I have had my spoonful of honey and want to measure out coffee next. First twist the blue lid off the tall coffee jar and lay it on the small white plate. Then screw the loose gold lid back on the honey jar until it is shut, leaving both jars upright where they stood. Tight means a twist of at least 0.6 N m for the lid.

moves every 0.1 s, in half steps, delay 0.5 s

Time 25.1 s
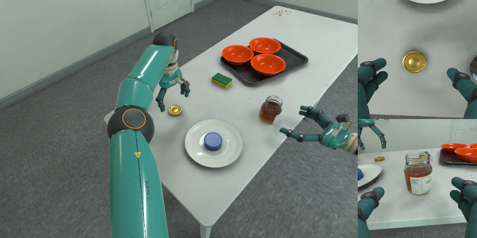C550 R586637357436521574575501566105t500439645i512561647m488561647e674626258 L480634386500600502428501431095t500556646i512444647m488444647e468578311

R479508525t500503500i500495500m500496500e477510524 L500528500i500505500m500505500
R487504515t500504500i500495500m500496500e485506514 L500516500t500497500i500505500m500505500
R494502506t500503500i500495500m500496500e494504506 L500508500t500497500i500505500m500505500
Rt500503500i500495500m500496500e500502500 Lt500496500i500505500m500505500
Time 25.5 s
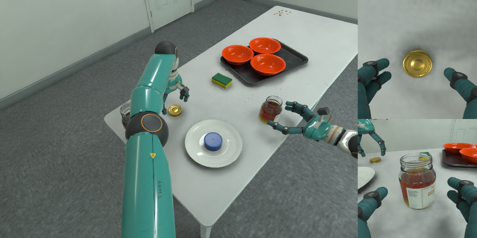C550 R579640367436521574575501566095t500443645i512554647m488556647e666633269 L479644389500600501428501431085t500552646i512449647m488451647e475587314

Rt500503500i500495500m500495500 Lt500496500i500505500m500505500
Rt500504500i500495500m500495500 Lt500496500i500505500m500505500
Rt500504500i500495500m500495500 Lt500496500i500505500m500505500
Rt500504500i500495500m500495500 Lt500495500i500505500m500505500
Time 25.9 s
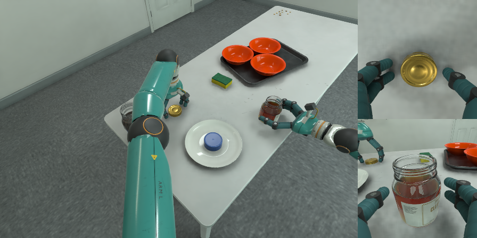C550 R574641373436521574575501566087t500446645i512549647m488552647e661634274 L479650390500600502428501431078t500549646i512454647m488456647e474589314

Rt500504500i500495500m500495500 Lt500495500i500505500m500505500
Rt500504500i500499500m500495500 Lt500495500i500505500m500505500
Rt500504500m500495500 Lt500495500i500505500m500505500
Rt500505500i500501500m500500499 Lt500495500i500505500m500505500
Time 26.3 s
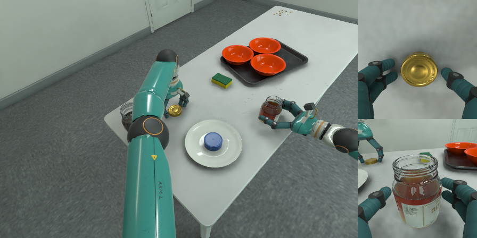C550 R573641373436521574575501566078t500450645i512544647m488547647e661635275 L480650390500600502428501431071t500547645i512457646m488461647e474590314

Rt500505500m500501500 Lt500495500i500505500m500505500
Rt500505500m500501500 Lt500495500i500505500m500505500
Rt500507500i500493500m500492500 L500504500t500500501i500505500m500499500
Rt500520497i500483498m500482498 Lt500501500i500505500m500499500
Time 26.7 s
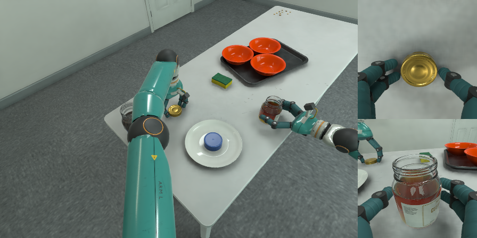C550 R574641373436521574575501566070t500454645i512540647m488542647e661635275 L480650390500600502428501431062t500542645i512462646m488465647e474590314

Rt500532491i500473495m500473495 Lt500493499i500504499m500506499
Rt500534490i500474494m500473494 Lt500479495i500514497m500516496
Rt500536489i500472494m500471494 Lt500467490i500523494m500525493
Rt500535489i500472493m500471493 Lt500465488i500525492m500525492
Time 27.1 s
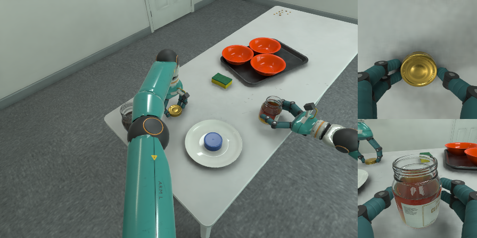C550 R573641373436521574575501566066t500458645i512541647m488543647e661635275 L479650390500600502428501431055t500540645i512466646m488468647e474590314

Lt500465489i500526492m500527492
Lt500466489i500527492
hold
hold
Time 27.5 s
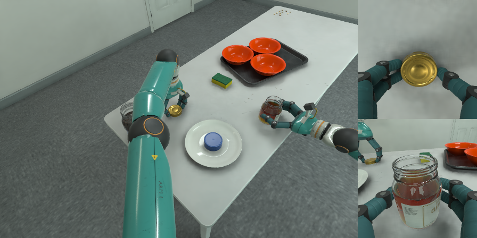C550 R573641373436521574575501566061t500461645i512538647m488540647e661635275 L479650390500600502428501431053t500538645i512468646m488469646e474590314

R502488501 L500482493500502500500
R501476498500498500500 L503460483500504500500
R494462490502490501500 L526446475500508500500
R489458480502484501500 L554444466500514500500
R486456471500482500500 L574450464499518502500
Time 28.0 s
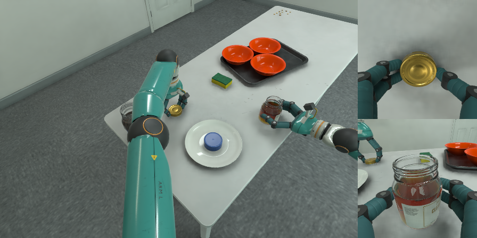C550 R573641373436521574575500566061t500461645i512538647m488540647e661635275 L479650390500600502428501431050t500536645i512469646m488470646e474590314

R481462464500480500500 L579456462499518502500
R478472458500480500500 L582458462498518499500
R481488457500482500500 L580458465498516499500e525464493
R481500457500484500500 L581460463500518500500
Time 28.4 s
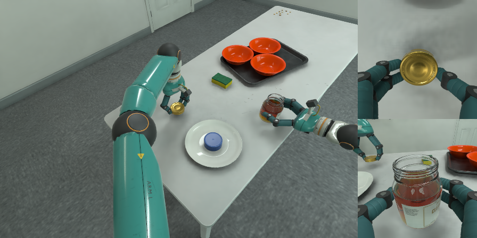C550 R573636372432521571572500569061t500461645i512539647m488540647e662630276 L484642386500600502424501435049t500536645i512468646m488472646e468583312

R482508462500484500500 L583458464500518500500
R482510467500486500500 L581458463498518499500
R487512474502488501500 L583458464497518501500
R489510480502490501500 L583458464499518502500
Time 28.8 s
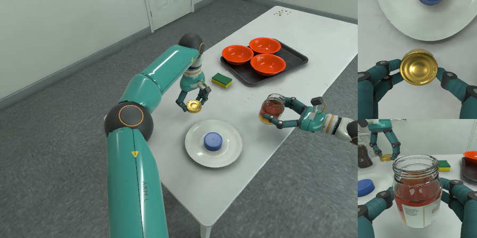C550 R568630363423521560562500579061t500461645i512539647m488540647e667613277 L501632378500600501416501445049t500536645i512468646m488472646e468574310

R491510483499492502500 L584460463500518500500
R496504491 L584458463498518499500
R499500497500498500500 L582458462498518499500
R501498498 L580460465500516500500
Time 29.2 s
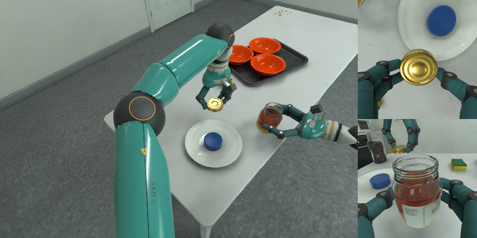C550 R565632356417521552553500585061t500461645i512539647m488540647e668616275 L519623370500600501410501457049t500536645i512468646m488472646e475567309

L579462467500516500500
L571466469498514499500
L559470474500512500500
L544478479500510500500
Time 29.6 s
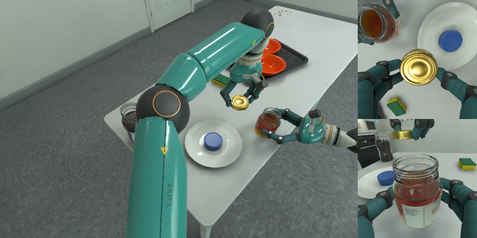C550 R563634353414520547549501587061t500461645i512539647m488540647e667622273 L538613363500600500405500470049t500536645i512468646m488472646e487563308

L534484485500508500500
L518490492
L506496497
hold
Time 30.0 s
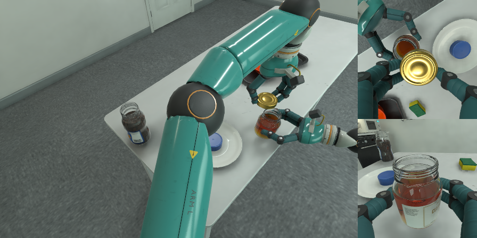C550 R563634353414520547548501588061t500461645i512539647m488540647e667622273 L555605356500600500402500481049t500536645i512468646m488472646e501560305

hold
R500498500 L501506505
L502512513
L502516513
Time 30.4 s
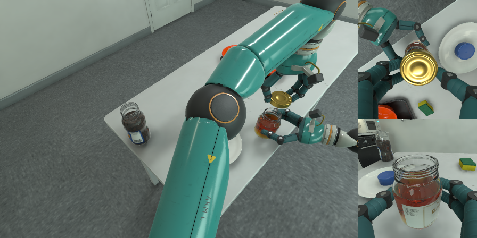C550 R563634353414520547548501588061t500461645i512539647m488540647e667622273 L561602353500600500401500486049t500536645i512468646m488472646e508560303

L503512511
L501506505
hold
L500500500
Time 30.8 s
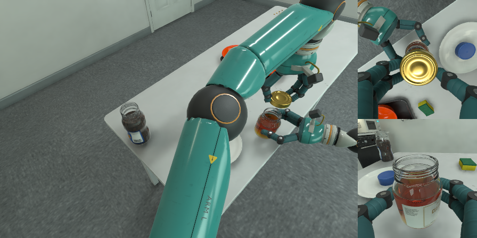C550 R563634353414520547548500588061t500461645i512539647m488540647e667622273 L561603354500600500401500486049t500536645i512468646m488472646e509560303

hold
hold
L500516500
L498532499
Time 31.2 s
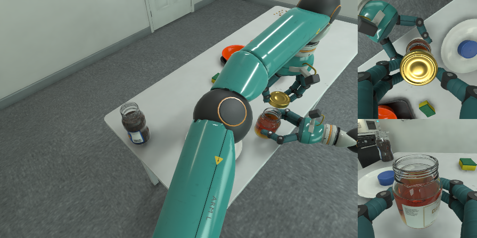C550 R563634353414520547548501588061t500461645i512539647m488540647e667622273 L561605356500600500401500486049t500536645i512468646m488472646e511562303

L498538499
L498536499
L501534498
L500532500
L500526500
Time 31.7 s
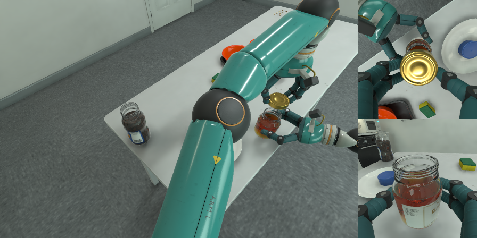C550 R563634353414520547548500588061t500461645i512539647m488540647e667622273 L561607356500600500401500486049t500536645i512468646m488472646e511563303

L500520500
L500516500
L500514500
L500508500
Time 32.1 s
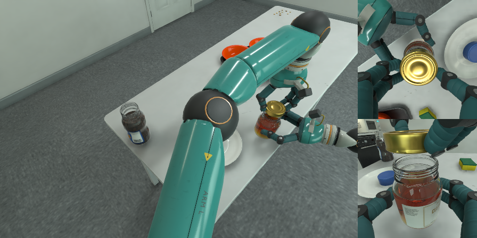C550 R563634353414520547548501588061t500461645i512539647m488540647e667622273 L561615356500600500401500486049t500536645i512468646m488472646e507565306

Li500528491m500524493
hold
hold
L500500500500514500500
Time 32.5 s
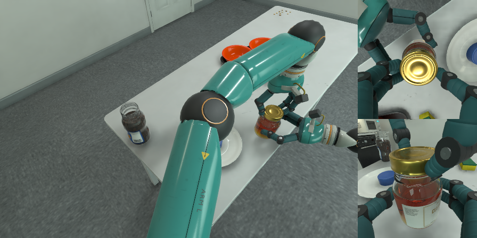C550 R563634353414520547548501588061t500461645i512539647m488540647e667622273 L561620356500600500401500486049t500536645i512468646m488472646e506567307

L501502498500536500500
L503502499500558500500
L504502498498576499500
L504504498498586499500
